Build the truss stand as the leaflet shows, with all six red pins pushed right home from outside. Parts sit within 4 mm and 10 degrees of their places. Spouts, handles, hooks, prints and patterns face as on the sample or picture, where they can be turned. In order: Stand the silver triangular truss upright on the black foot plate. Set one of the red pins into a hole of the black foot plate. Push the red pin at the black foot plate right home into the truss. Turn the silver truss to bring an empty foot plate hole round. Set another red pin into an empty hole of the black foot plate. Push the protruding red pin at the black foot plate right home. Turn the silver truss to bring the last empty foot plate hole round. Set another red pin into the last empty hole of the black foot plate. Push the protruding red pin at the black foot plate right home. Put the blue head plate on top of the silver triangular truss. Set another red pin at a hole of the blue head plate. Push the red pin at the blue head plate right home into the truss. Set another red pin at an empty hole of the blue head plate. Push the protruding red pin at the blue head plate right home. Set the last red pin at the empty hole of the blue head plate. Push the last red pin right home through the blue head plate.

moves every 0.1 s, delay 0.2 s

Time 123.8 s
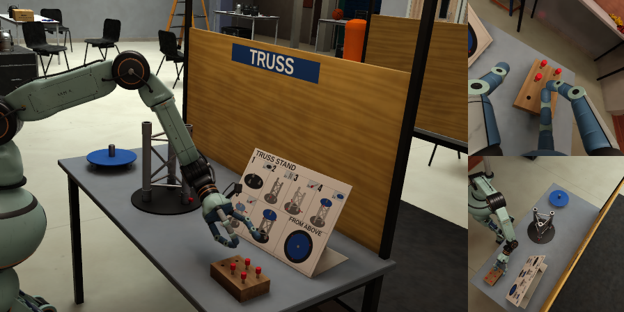C519 R509668547549550428417499444043t500428647i508504647m493504647e432563590

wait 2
R501502499t500515500i496498499m504498499
R502504497
R504508494t500513500
R506510493t500508500
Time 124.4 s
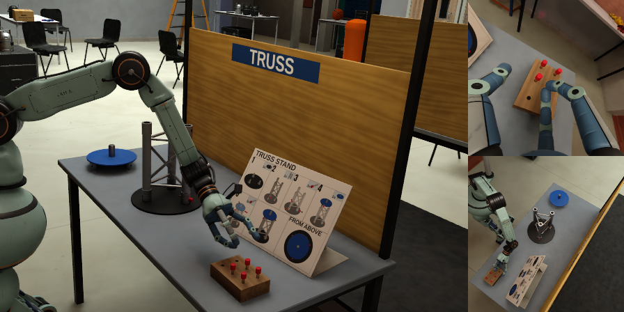C519 R509669546549550428417499444034t500439647i507503647m493503647e433564590

R507512492t500507500i497499499m503499499
R507512491500500499500
R507510491t500505500
R506508492t500505500
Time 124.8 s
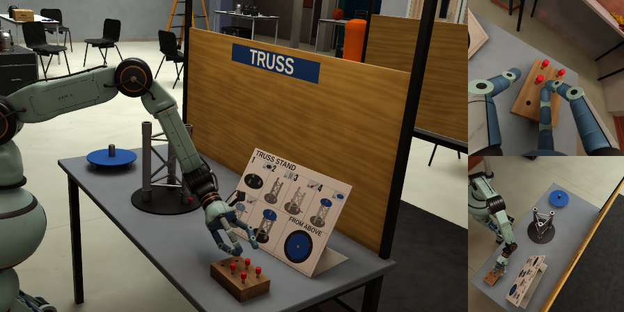C519 R512673543549550428417499444028t500448647i507503648m494502647e434567588

R505507493t500505500
R504506495t500505500
R503503497t500505500
R502502497t500505500
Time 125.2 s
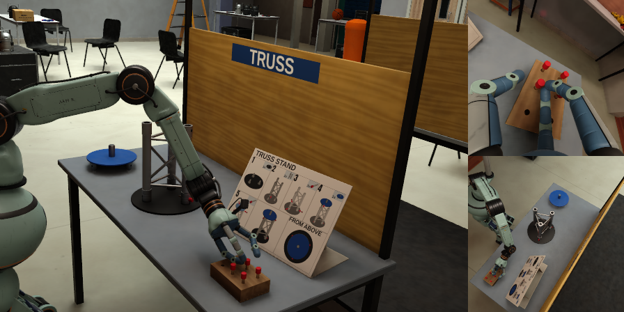C519 R514677540549550428417500444024t500453647i507503648m494502647e436572586

Rt500505500
Rt500505500
Rt500505500
Rt500505500
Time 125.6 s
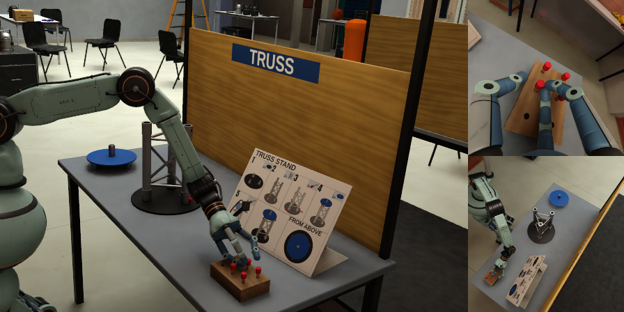C519 R515678539549550428417500444020t500459647i507503648m494502647e437573585

Rt500506500
Rt500505500
Rt500506500
Rt500506500
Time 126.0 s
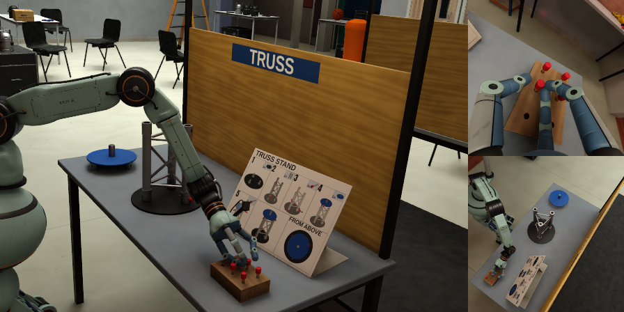C519 R515678539549550428417500444016t500466647i507503648m494502647e437573585

Rt500506500
Rt500506500
Rt500506500
Rt500506500
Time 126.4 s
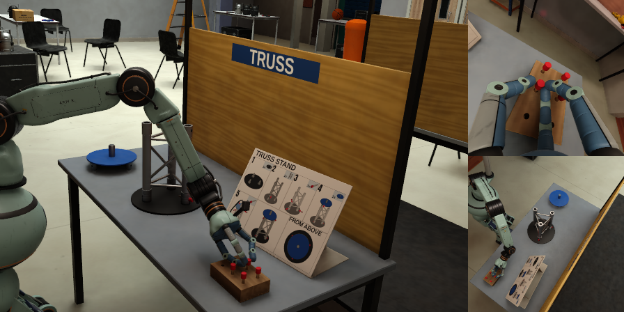C519 R515678539549550428417500444011t500473647i507503648m494502647e437573585

Rt500503499i494498497m506498497
Rt500508496i487493492m513494492
Rt500514493i480489486m520490486
R500498500t500515493i479489485m521489485
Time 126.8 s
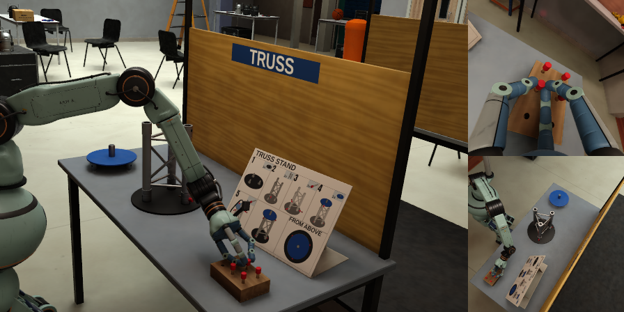C519 R515678539549550428417500444008t500477647i506503647m494502647e437573585

R500495500i479489485
R500490500
R500486500
R500483500
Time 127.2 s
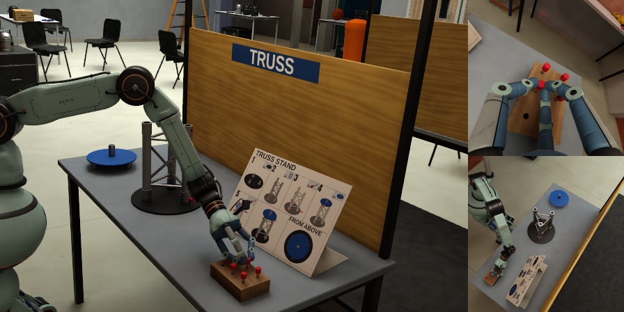C519 R515676539549550428417500444006t500478646i506502647m495502647e436572585

R500482500
R500480500
R500481500
R500485500
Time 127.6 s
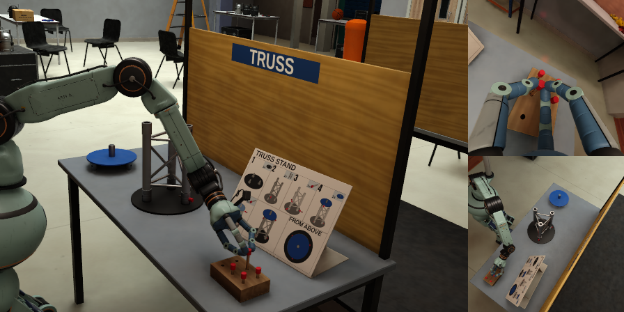C519 R515667539549550429417500444006t500478646i505502647m495502647e434565585

R500490500
R500495500
R500498500
hold
